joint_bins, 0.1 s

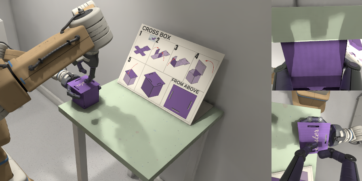R joints 115 11 -110 79 -63 29 74, 456 -75 903, 0 26 -96, -2 96 26, 0, tips 0 -4 148, 0 11 108. L joints 53 12 -68 63 -26 35 -52, 446 -103 856, 3 -100 0, 100 3 -1, 87, tips 0 52 146, 0 -51 145. Torso joints 403. Base. Camera -85 -808 1454, 64 54 -55, 68 -73 7

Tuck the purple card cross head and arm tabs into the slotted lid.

128 128 128 128 128 128 128 0 128 128 128 128 128 128 128 128 128 128 128 128 128 180 128 128 128 128 127 129 128 128 128 128
